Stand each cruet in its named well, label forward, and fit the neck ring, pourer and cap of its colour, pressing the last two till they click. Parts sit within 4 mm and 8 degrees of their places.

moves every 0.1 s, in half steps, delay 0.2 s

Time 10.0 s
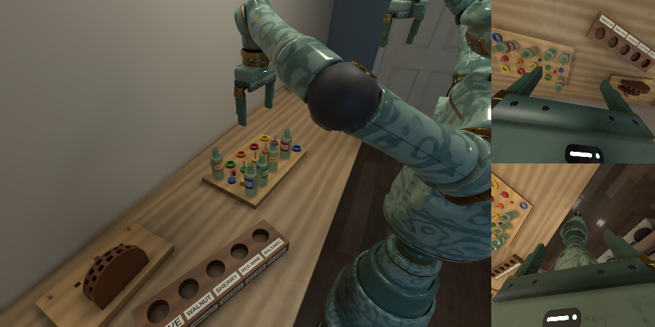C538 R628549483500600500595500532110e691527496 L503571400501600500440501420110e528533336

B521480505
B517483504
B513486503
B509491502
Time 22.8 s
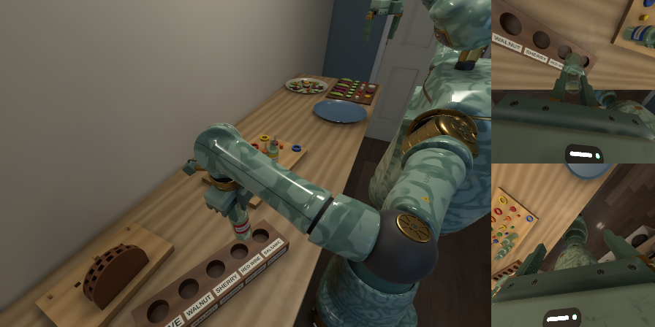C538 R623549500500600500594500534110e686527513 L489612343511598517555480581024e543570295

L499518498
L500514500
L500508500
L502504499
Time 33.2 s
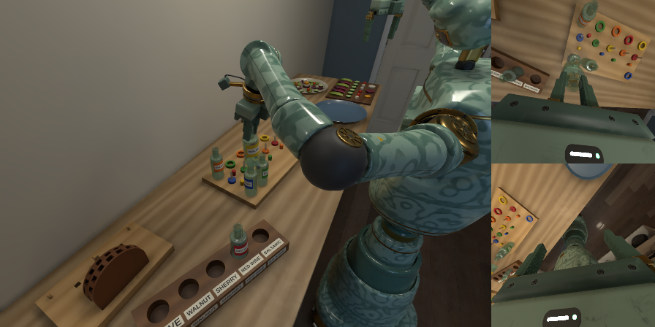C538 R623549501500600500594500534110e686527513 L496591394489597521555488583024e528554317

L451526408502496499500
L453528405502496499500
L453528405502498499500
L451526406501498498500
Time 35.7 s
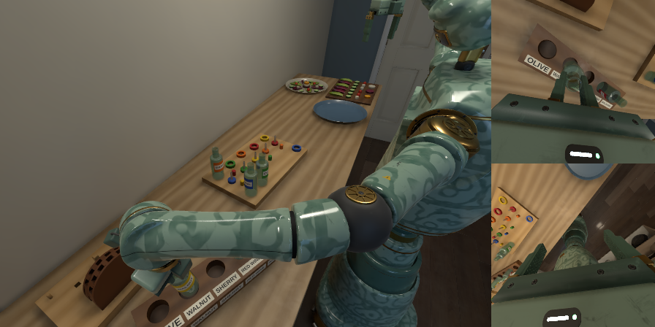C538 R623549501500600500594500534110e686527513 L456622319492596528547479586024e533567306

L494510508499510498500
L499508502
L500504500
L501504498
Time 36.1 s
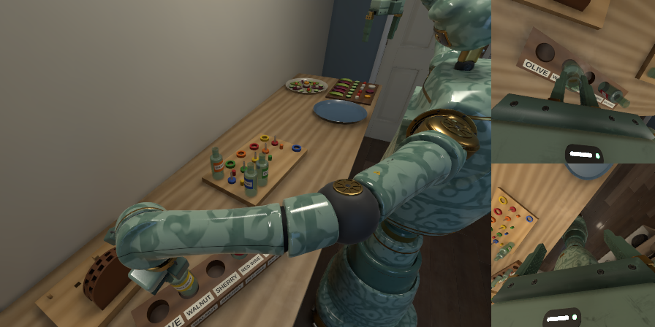C538 R623549501500600500594500534110e686527513 L455624320495596528552479583024e530568309

L498504494
L498502492499500502500
L504502505490500507500
L511502518480500512500
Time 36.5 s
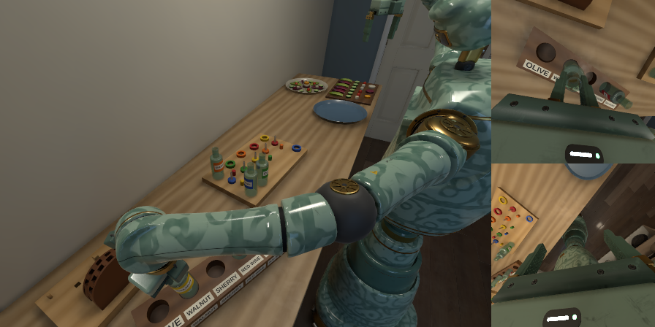C538 R623549501500600500594500534110e686527513 L455625319495596528552479583024e530568310

L515502523477500515500
L514502521482500511500
L508500514491500507500
hold
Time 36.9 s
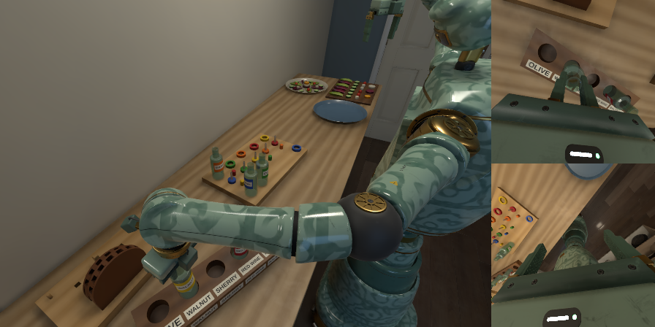C538 R623549501500600500594500534110e686527513 L457626323485598513553497585024e536569302

hold
hold
L502508499
L502520501
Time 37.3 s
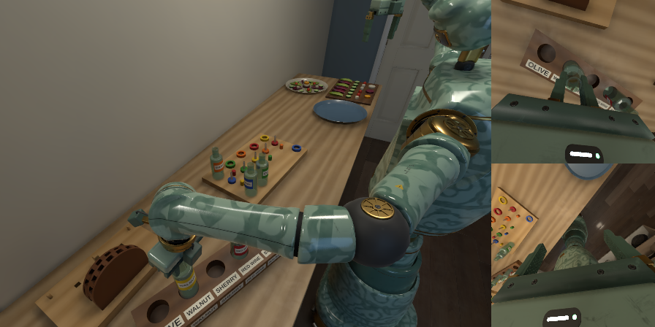C538 R623549501500600500594500534110e686527513 L457626324484598512553498585024e537569301

L502524501
L502522499
L500514500
L500508500500500500516
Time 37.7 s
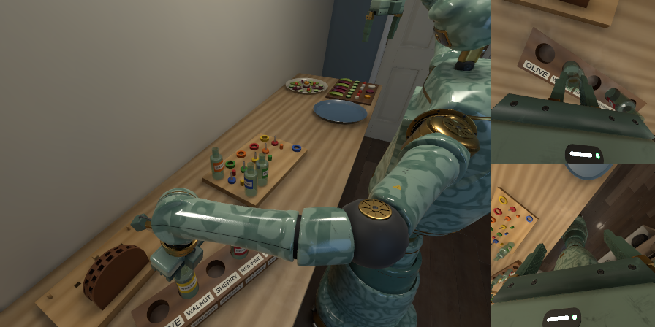C538 R623549501500600500594500534110e686527513 L457630324484598512553499585024e537569301

hold
hold
L502498499
L502496499
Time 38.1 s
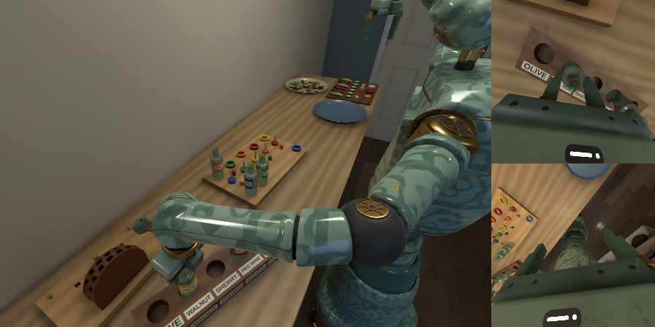C538 R623549501500600500594500534110e686527513 L457632324484598512553499585040e536570301

L502476499
L503454503500500500510
L512436520501494502500
L521426540501486504500
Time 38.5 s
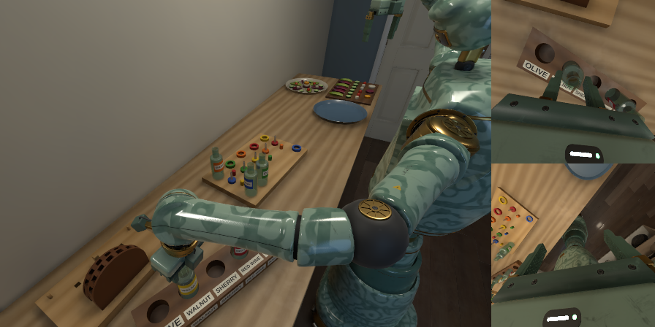C538 R623549501500600500594500534110e686527513 L457629324484598512553498585041e537570301

L535438565504480505500
L544460585504478505500
L549478594503478503500
L550486598503478503500
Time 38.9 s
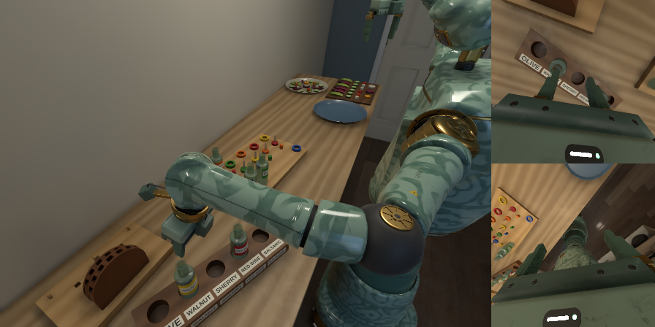C538 R623549501500600500594500534110e686527513 L463616334479597511543499590050e540569298

L551490600504478505500
L553492600504480505500
L553494600501482504500e476480527
L552496598501482504500e473476537
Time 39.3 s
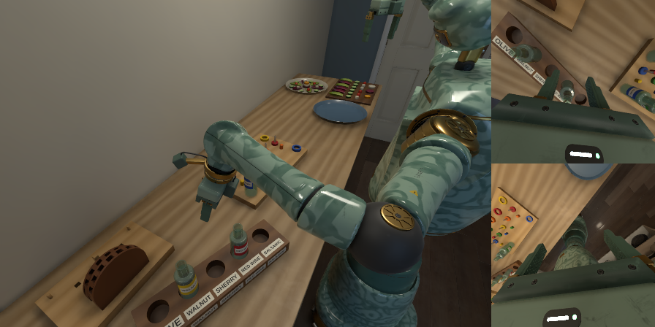C538 R623549501500600500594500534110e686527513 L474612355473596508528499596050e539568298

L552496598504480505500e469476544
L552498598504480505500e463476554
L552498598501480504500
L552498596501480504500
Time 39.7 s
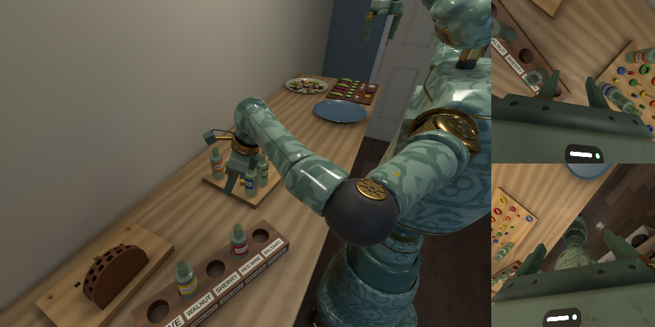C538 R623549501500600500594500534110e686527513 L485612376468595505513500599050e533564306

L552498596501482504500
L553500595501482504500
L554502597502480506500
L551506594500480506500
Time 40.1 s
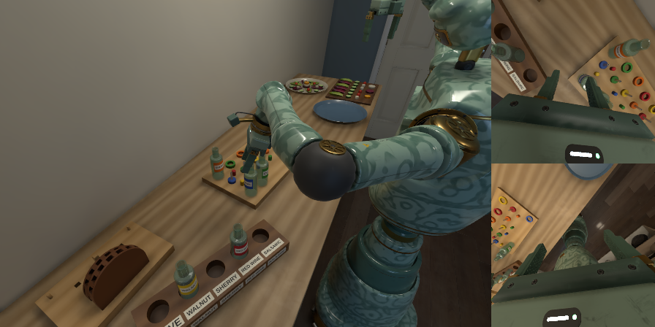C538 R623549501500600500594500534110e686527513 L496611396464593499499500600050e524558322

L546508585499480504500e483484604
L540510570501484504500e492490591
L528512548501490502500
L516512527
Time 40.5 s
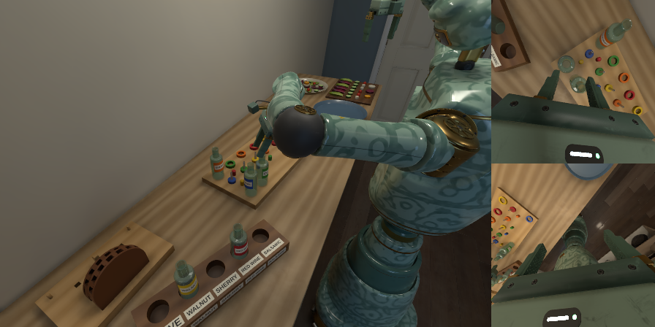C538 R623549501500600500594500534110e686527513 L506613415461592493484500599050e519555345

L507510510
hold
hold
L500500500
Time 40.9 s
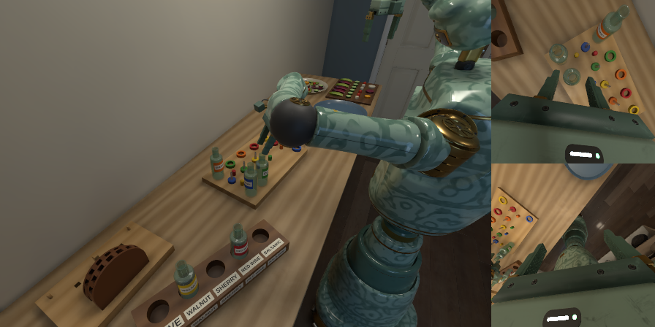C538 R623549501500600500594500534110e686527513 L509615421460591492481500598050e518555354

hold
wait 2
L499516502500500500497
L497534505
L497550503
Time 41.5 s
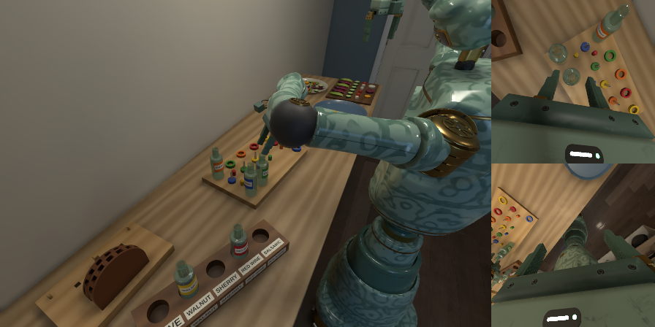C538 R623549501500600500594500534110e686527513 L509616421460591492481500598050e518555354

L499554502
L500542500
L502526499501500502497
L501512498
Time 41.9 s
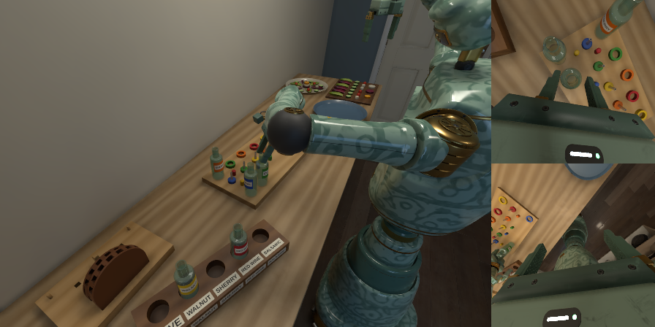C538 R623549501500600500594500534110e686527513 L509626422460591492481500598047e517561356

L501506498
hold
L500500500
L500498500500500500460
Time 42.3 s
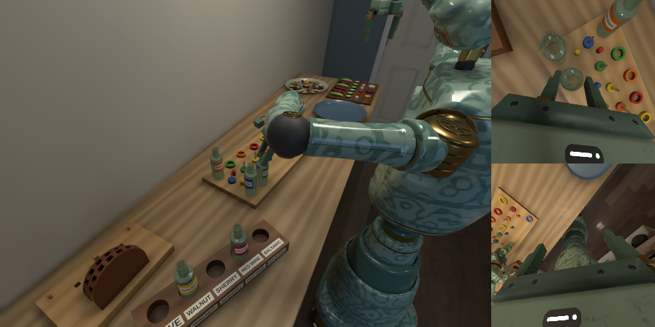C538 R623549501500600500594500534110e686527513 L509629422460591492481500598044e517563356

L500498500500500500460
L500498500500500500490
L500498500500500500490
L502498499500500500490
hold
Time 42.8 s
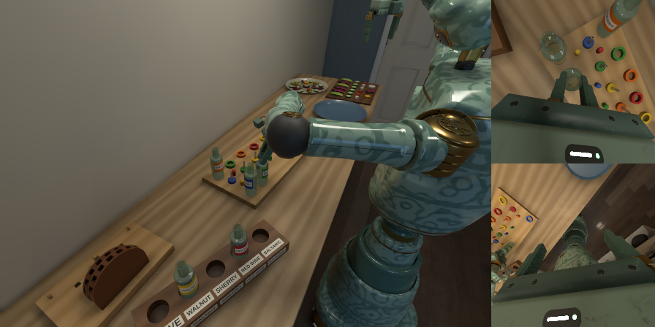C538 R623549501500600500594500534110e686527513 L509629422460591492481500598024e517563356

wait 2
L500476500500502500500
L500452500
L499424498499504498500
L498402494498508499500
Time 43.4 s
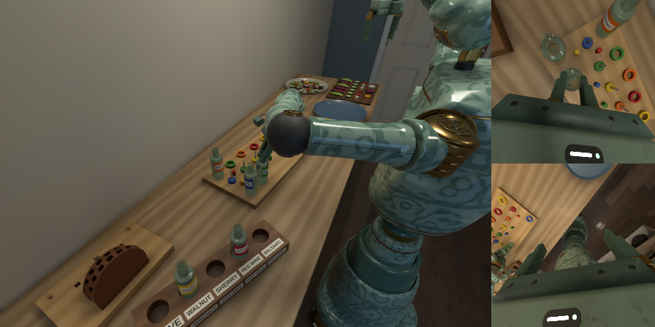C538 R623549501500600500594500534110e686527513 L509626422460591493482500598024e517562356

L495392491496510501500
L494392487496508501500
L488392478496508499500
L483396469496510499500
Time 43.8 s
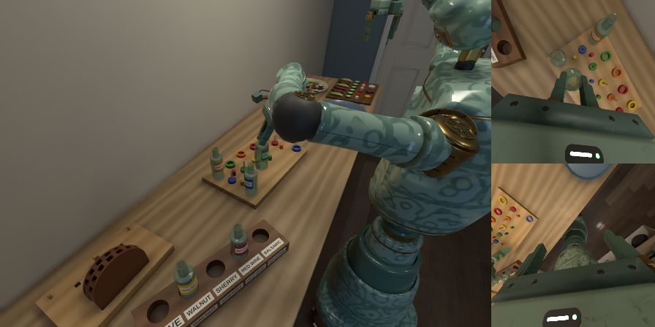C538 R623549501500600500594500534110e686527513 L508603420460591493488502599024e520548352

L474404458496512501500
L466416443496512501500
L455442429494510500500
L450466416494510500500
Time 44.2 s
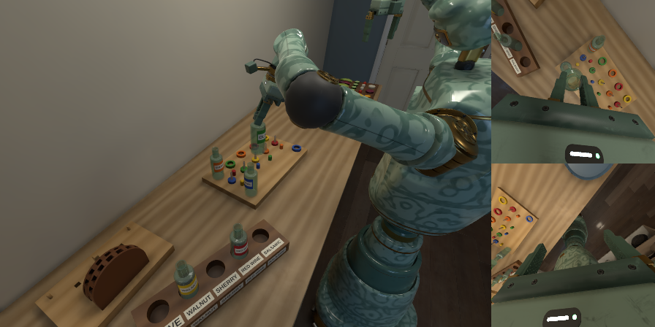C538 R623549501500600500594500534110e686527513 L503584413460591494496505600024e523540345

L444488410496508501500
L443500408496508501500
L443506406496508501500
L443508408496508501500
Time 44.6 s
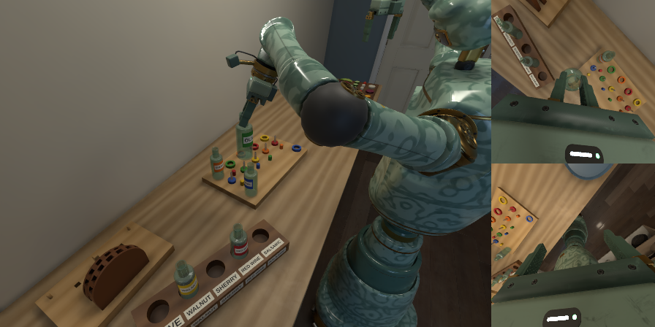C538 R623549501500600500594500534110e686527513 L492578395460591494503508600024e527539330

L443508406496508501500
L443506408496508501500
L445508407496506501500
L443508408495506504500
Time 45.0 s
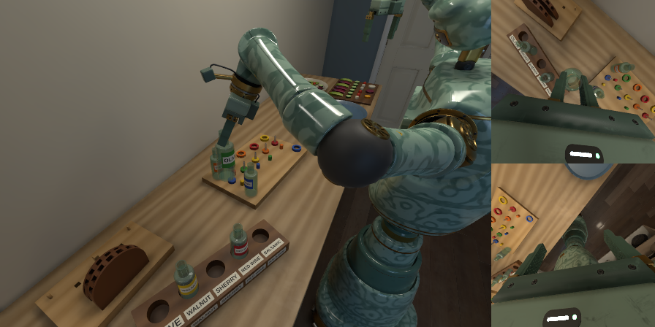C538 R623549501500600500594500534110e686527513 L480580375460591494510510599024e531546316

L443506408495508504500
L443506406496508501500
L443506406496508501500e514516477
L443508408494506502500
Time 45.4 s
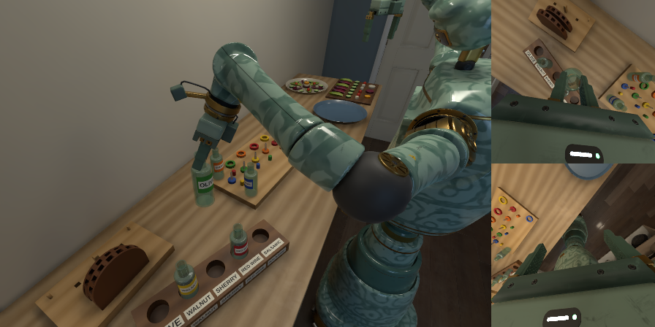C538 R623549501500600500594500534110e686527513 L467582356459591495515513598024e535553307

L443508408494506502500
L443512408496508501500
L446528411497510503500
L450546418495508504500
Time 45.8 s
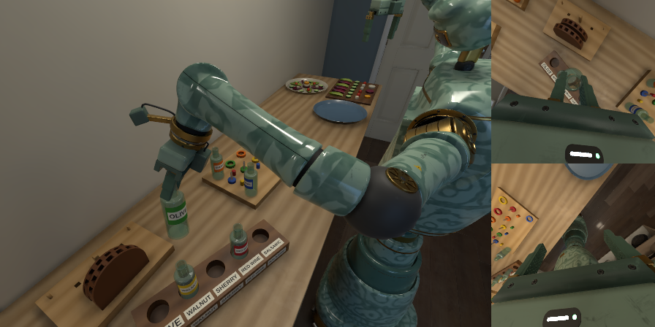C538 R623549501500600500594500534110e686527513 L454584334459591495522515596024e537557303

L458566433495506504500
L469582448
L478592465
L486592479
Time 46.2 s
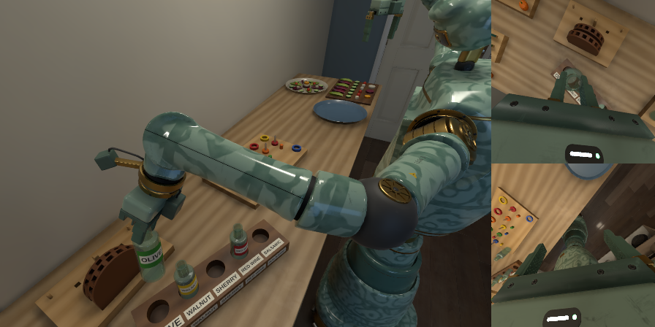C538 R623549501500600500594500534110e686527513 L444598319457590495527518595024e537562302

L493580490500500500500
L499562496
L502540499
L502526501
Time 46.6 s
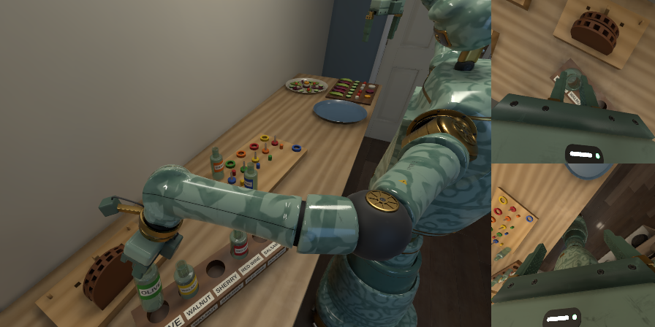C538 R623549501500600500594500534110e686527513 L442614316457590495527518595024e537566301

L501518502
L500514500
L500506500
L500502500
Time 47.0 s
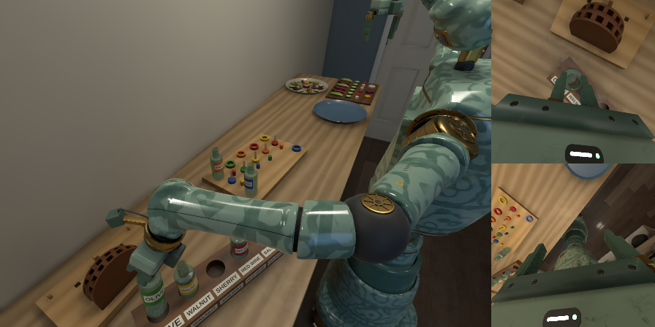C538 R623549501500600500594500534110e686527513 L442621316457590495527518595024e536567301

hold
hold
hold
L500504500498500501500
L499510498
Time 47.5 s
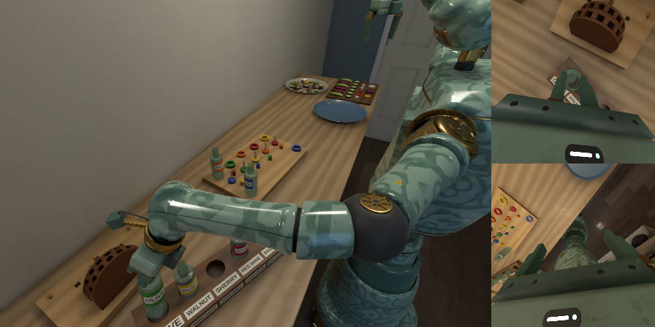C538 R623549501500600500594500534110e686527513 L442621316457590495527518595024e536567302

L499512498498500501500
L500508500
L501506502
L501506502
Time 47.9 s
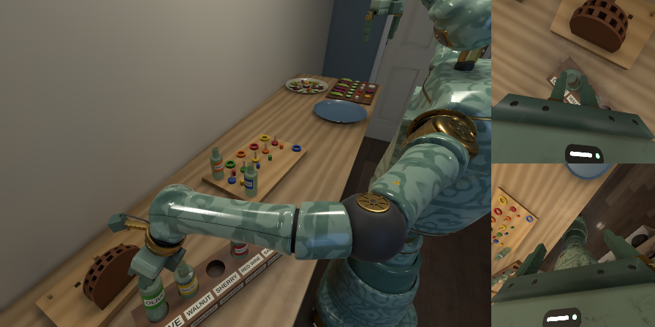C538 R623549501500600500594500534110e686527513 L442624315457590494527519595024e536568302

L502504506
L504502505502500499500
L500502494512500497500
L496502478523500494500
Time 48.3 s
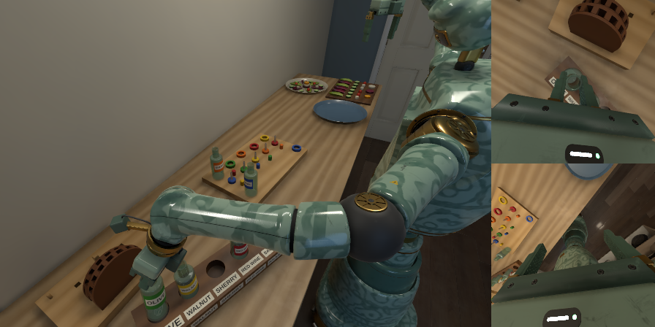C538 R623549501500600500594500534110e686527513 L442625316457590494527519595024e536568302

L494502472525500493500
L495502476522498496500
L496500487
hold
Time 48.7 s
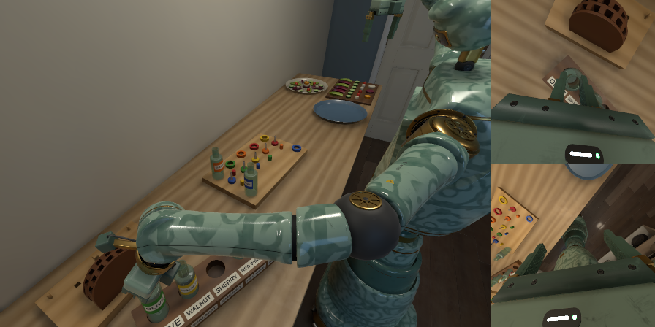C538 R623549500500600500594500534110e686527513 L441626312461592508527503596024e535568303

L501496498500500500500
hold
hold
L500510500
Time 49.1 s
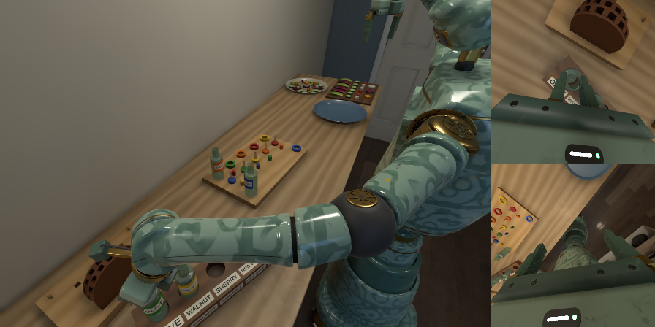C538 R623549501500600500594500534110e686527513 L441626311462592511527499596024e534568304

L500520500
L499522498
L501520498
L500514500
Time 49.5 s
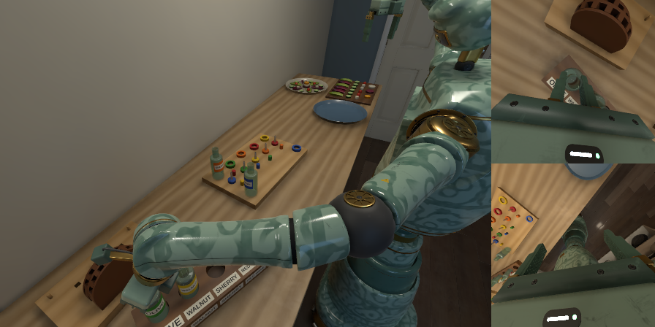C538 R623549501500600500594500534110e686527513 L441629311462592511527499596024e534569304

L500508500500500500516
hold
hold
hold
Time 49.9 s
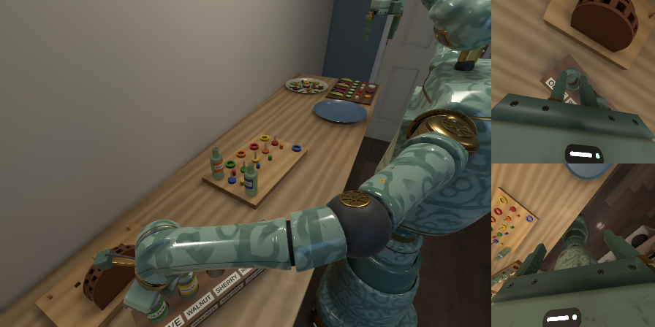C538 R623549501500600500594500534110e686527513 L441632311462592512527499596038e533570305

L502496499
L502478499
L503456503500502500510
L512436520499512498500
L523428539499522496500
